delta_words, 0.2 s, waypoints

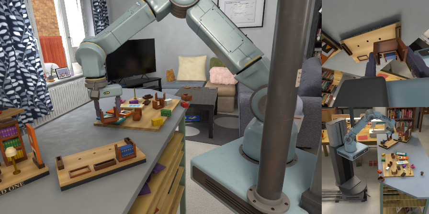R -213 241 685, 0 100 -1, 90 1 43, 56. Camera 393, -1 32 95, 100 4 0

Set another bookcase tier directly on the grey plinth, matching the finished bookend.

R left 19 down 4 near 51 ccw 1 close 4
